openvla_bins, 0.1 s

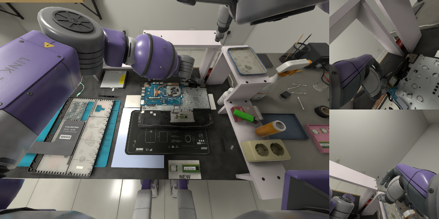R 145 -207 279, 15 6 99, 32 -95 1, 26, tips 15 26 125, 24 67 125, 6 67 125, -10 40 66. L 105 -162 601, -7 35 93, -40 85 -35, 0, tips 17 -37 105, 19 -54 107, 7 -45 63, -10 -42 56. Base. Head 0 63. Camera 502, 0 -45 -89

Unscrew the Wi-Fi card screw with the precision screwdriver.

128 128 128 128 128 128 69 128 128 128 128 128 128 128 128 128 128 128 128 125 123 134 126 120 124 0 128 128 128 128 128 128 128 128 128 128 128 128 128 128 128 128 128
